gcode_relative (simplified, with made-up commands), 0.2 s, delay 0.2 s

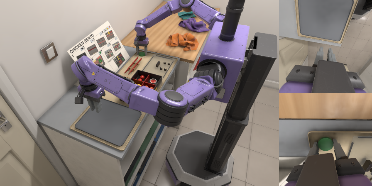R 606 -256 18, 0 0 -100, -98 -18 0, 50. L 476 482 215, 0 0 -100, -100 1 0, 18. Base. Camera 34 916 850, 34 -64 -69, -90 -43 -4

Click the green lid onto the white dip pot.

T1 G91 G1 X-6.6 Y8.5 Z36.5 A0.0 B0.0 C-0.5 S41.0
